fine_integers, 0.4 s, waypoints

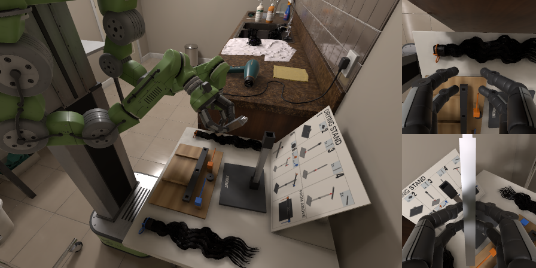R 525 -11 287, 76 -29 -58, -54 -77 -34, 13, tips 18 -14 146, 18 15 146, -18 15 146, -18 -14 145. L 439 194 128, 0 0 -100, 100 0 0, 36, tips 18 26 147, 18 -26 147, -18 -26 147, -18 26 147. Base. Camera 575 -477 650, -21 73 -65, 96 28 0
52502,-1136,28664,-25536,10584,-14261,1281,1838,-1369,14559,1842,1512,14604,-1842,1508,14555,-1842,-1381,14549,43926,19410,12788,-22205,-22204,-11,3603,1842,2628,14678,1842,-2575,14687,-1842,-2575,14687,-1842,2577,14686,0,0,0

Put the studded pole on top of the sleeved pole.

58454,-1050,36271,-24284,5005,-18448,0,1834,1892,12530,1842,-3110,11241,-1842,-3008,11319,-1842,3016,11330,43912,19393,12802,-22203,-22202,-14,3656,1842,2649,14682,1842,-2610,14694,-1842,-2609,14694,-1842,2612,14693,5,5,0
